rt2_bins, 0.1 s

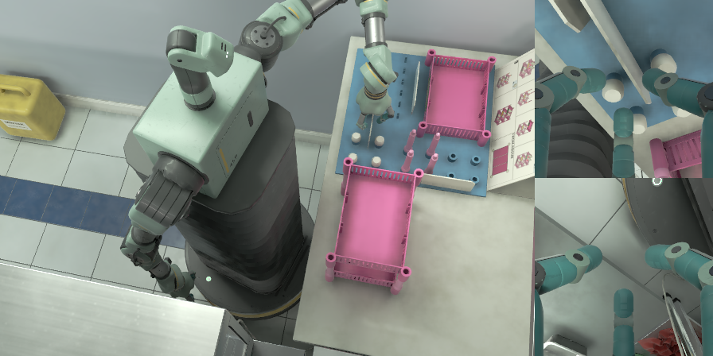R -71 -290 479, -3 7 -100, 89 46 0, 40, tips 0 -28 147, 24 14 147, -24 14 147. L 304 346 970, 0 0 -100, 96 29 0, 34, tips 0 25 147, 22 -12 147, -21 -13 147. Base. Camera 525 -447 2428, -25 31 -92, 88 47 -8

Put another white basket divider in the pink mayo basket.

0 128 128 128 128 128 128 183 128 128 128 128 128 128 128 128 128 128 128 128 128 128 128 194 128 128 128 128 128 128 128 128 128 128 128 128
